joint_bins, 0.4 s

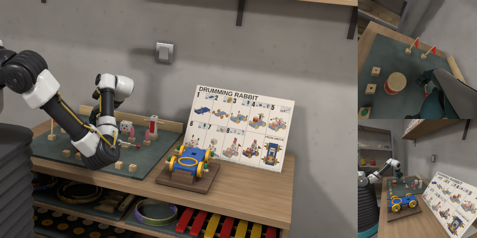R joints 17 36 119 65 -97 -26, 434 -266 107, -5 -1 -100, 58 82 -4, 71, tips 15 4 124, 24 90 126, 6 90 125, -10 40 66, -22 39 60. Torso joints 343. Base. Camera -1022 -765 690, 94 12 -32, 16 -98 9

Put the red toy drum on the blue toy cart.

113 96 146 107 117 107 190 128 128 128 128 128 128 128 128 128 128 128 128 128 128 128 128 128 128 128
